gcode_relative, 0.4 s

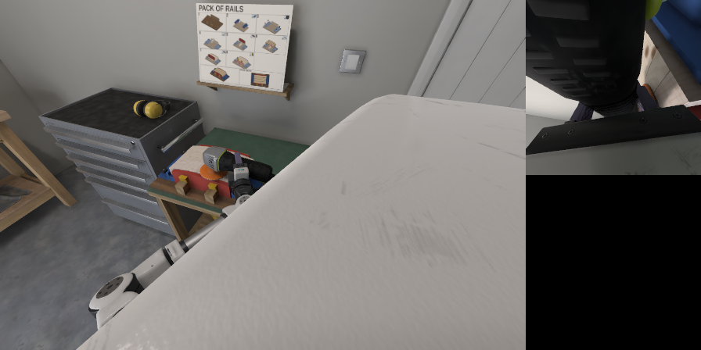R 683 -496 170, 77 -64 3, 7 4 -100, 61. Base. Head -52 42. Camera 223 -67 667, 46 -58 -67, -79 -62 0

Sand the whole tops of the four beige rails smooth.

G91 G1 X19.4 Y6.3 Z3.3 A-0.4 B1.5 C0.1 S50.8
